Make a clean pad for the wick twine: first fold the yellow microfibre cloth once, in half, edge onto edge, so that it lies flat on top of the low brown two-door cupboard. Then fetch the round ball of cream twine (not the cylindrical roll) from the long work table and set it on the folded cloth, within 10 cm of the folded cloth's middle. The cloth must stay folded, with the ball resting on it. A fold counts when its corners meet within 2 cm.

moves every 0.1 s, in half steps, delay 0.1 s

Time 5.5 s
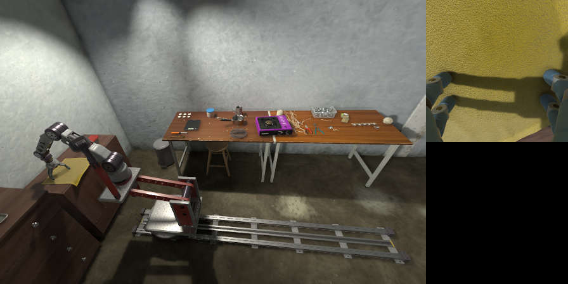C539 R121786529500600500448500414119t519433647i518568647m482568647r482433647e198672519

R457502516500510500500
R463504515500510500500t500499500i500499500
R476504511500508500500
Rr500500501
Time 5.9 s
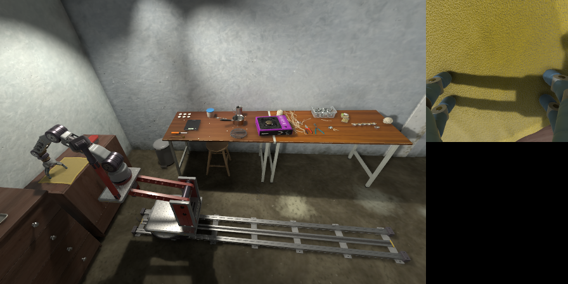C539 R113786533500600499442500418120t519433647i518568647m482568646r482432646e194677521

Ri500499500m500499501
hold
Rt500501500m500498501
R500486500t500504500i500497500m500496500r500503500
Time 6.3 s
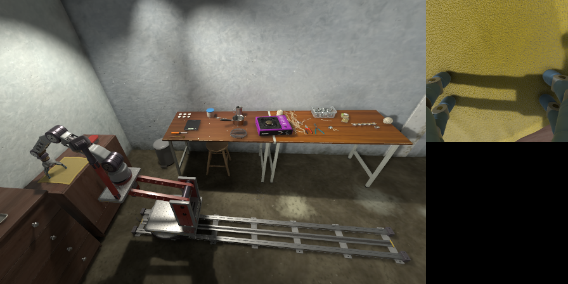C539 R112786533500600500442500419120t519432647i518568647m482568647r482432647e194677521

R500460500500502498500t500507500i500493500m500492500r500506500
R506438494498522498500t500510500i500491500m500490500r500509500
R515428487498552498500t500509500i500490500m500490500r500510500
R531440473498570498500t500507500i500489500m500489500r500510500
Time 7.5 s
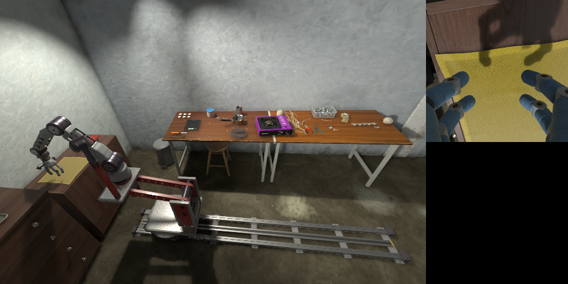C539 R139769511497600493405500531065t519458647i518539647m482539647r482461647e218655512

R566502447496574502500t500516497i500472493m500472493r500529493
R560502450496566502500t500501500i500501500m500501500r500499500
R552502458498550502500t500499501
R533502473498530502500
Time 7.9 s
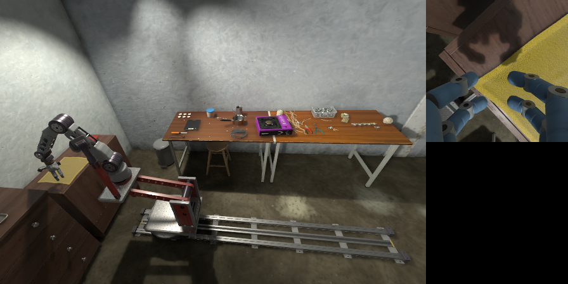C539 R153770500492599493433500574043t519467646i518526645m482525645r482474645e230648507

R514500489498514500500
hold
hold
R500504500500498500500t500501500i500499500m500499500r500501500
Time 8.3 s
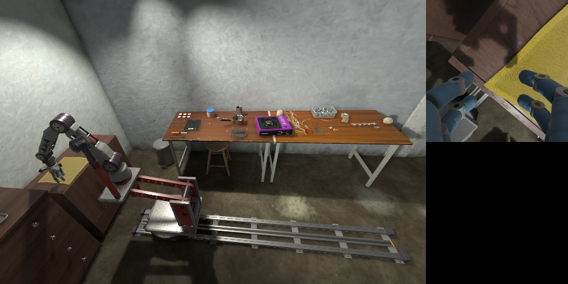C539 R156770498491599493440500580057t519463647i518536646m482536647r482463647e233647506

R502522496t500504500i500496500m500496500r500504500
R506540492t500505500i500495500m500495500r500505500
R508550492500498500500t500505500i500495500m500495500r500505500
R508550492t500505500i500495500m500495500r500506500
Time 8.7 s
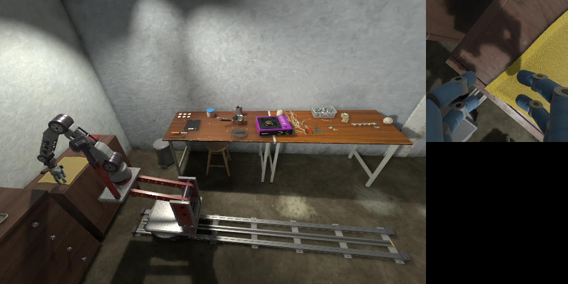C539 R157776497491599493440500580050t519467647i518533647m482533647r482467647e231648505

R504544494t500505500i500495500m500495500r500506500
R502538498500498500500t500504499i500494499m500494499r500506499
R500528500t500512497i500483496m500483496r500517495
R500522500t500501500i500499500m500499500r500502500
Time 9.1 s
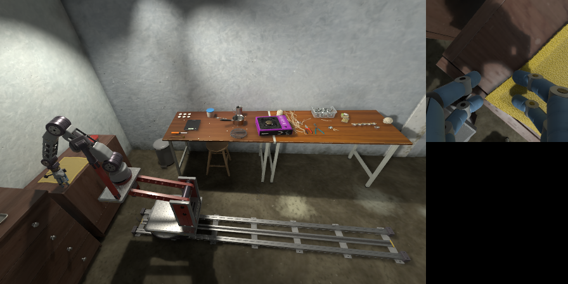C539 R158785496492599493438500579038t519473646i518527646m482527646r482473647e225651504

Rr500497501
R502506500m500508502
Rm500509503
Rm500510503
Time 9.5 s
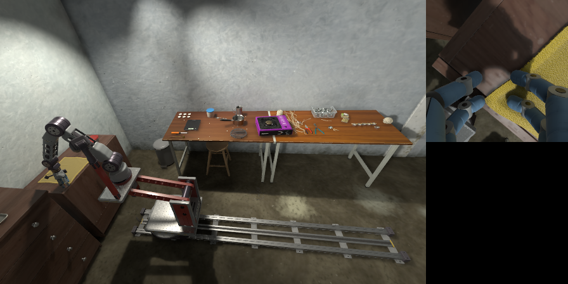C539 R158786496491599494439500579037t519473647i518526646m482521644r482474647e223652504

Rt500502500i500499500m500505503r500502500
R500504502t500505500i500496500m500500502r500505500
R498502504t500505500r500505500
R496502506t500505500i500496500m500499502r500505500
R496504506t500505500i500496501m500499502r500505500
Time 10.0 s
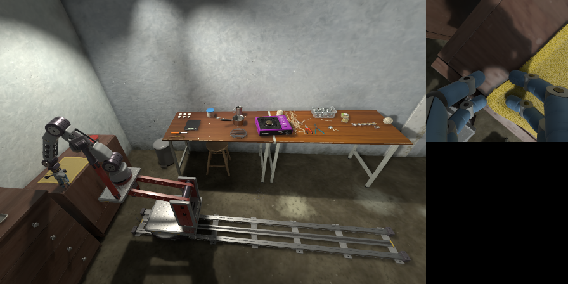C539 R157786496491599494438500579029t519478647i518523646m482519645r482478647e223652504

R496504506t500505500i500496501m500499502r500505500
R498502506t500505500i500496500m500499502r500505500
R498502506t500505500i500494500m500499502r500505500
R496504504t500505500i500494500m500498502r500505500
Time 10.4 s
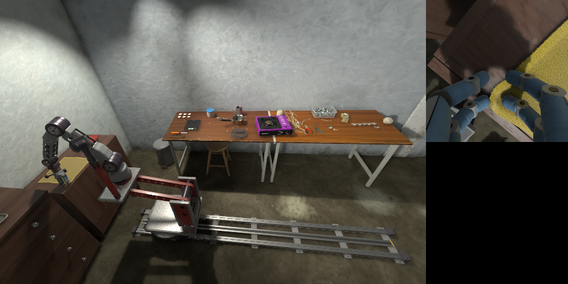C539 R156786497492599493438500579018t519484647i518518647m482513645r482483647e223652505

R496504504t500505500i500495500m500498501r500506500
R496502506t500505500i500494500m500498501r500506500
R496502506t500505500i500494500m500498501r500506500
R496502504t500505500i500495500m500498501r500506499
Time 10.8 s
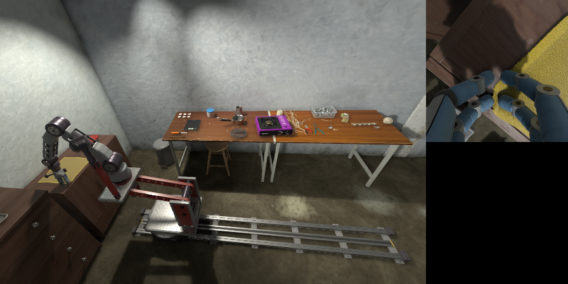C539 R156786498492599493439500579005t519490647i518512647m482509645r482488647e222652505

R496504504t500505500i500494500m500498501r500507499
R496504506t500505500i500494500m500497501r500507499
Rt500505500i500494500m500497501
R500504502t500506500i500492499m500496501r500503499
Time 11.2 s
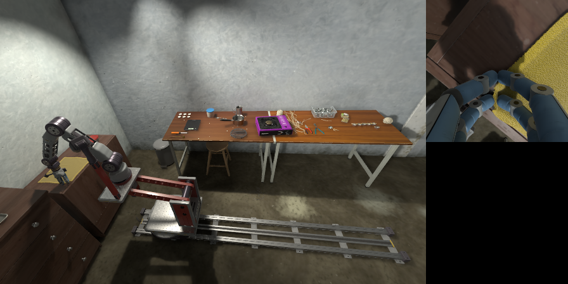C539 R155786499492599493439500579000t519495648i518508648m482507647r482488648e222652506

Rt500505499m500495500
Rt500510495i500485493m500489495r500516493
Rt500520488i500470483m500476486r500531484
Rt500529481i500459470m500464474r500544472
Rt500531479i500456466m500461471r500546468
hold
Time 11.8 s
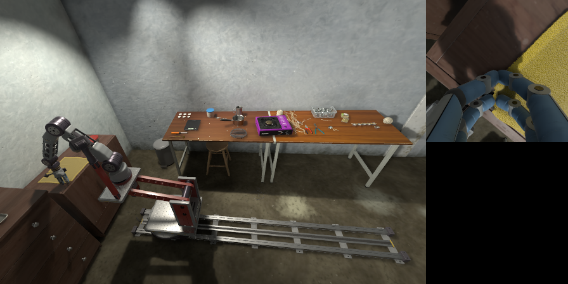C539 R155786499491599494438500579000t519497647i518506649m482505647r482490648e222652506

Rm500461471
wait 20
R500488500
R496472504500498500500
R490458510502488500500
R479454517504476496500
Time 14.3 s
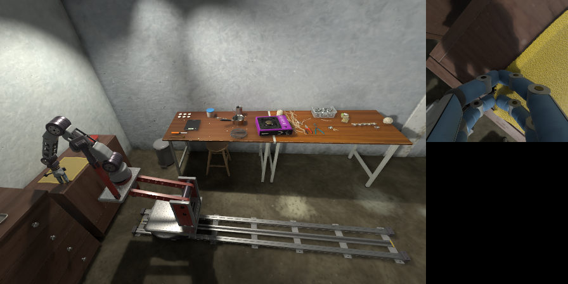C539 R154783500491599494438500578000t519497647i518506649m482505647r482490648e224651506

R463456531506472496500
R446462544506472496500
R438468552506472496500
R436474554506472496500
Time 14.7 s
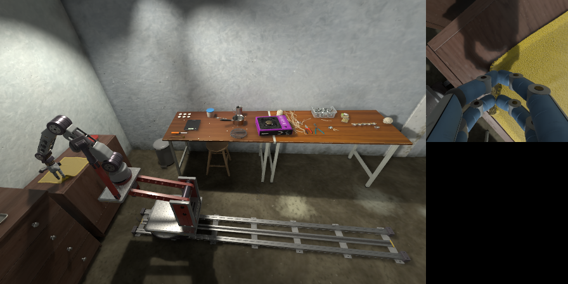C539 R147773506495600496424499565000t519497647i518506649m482505647r482490648e223651508

R436480556506470496500
R434482555506472496500
R434484555508472496500
R436484554508472496500
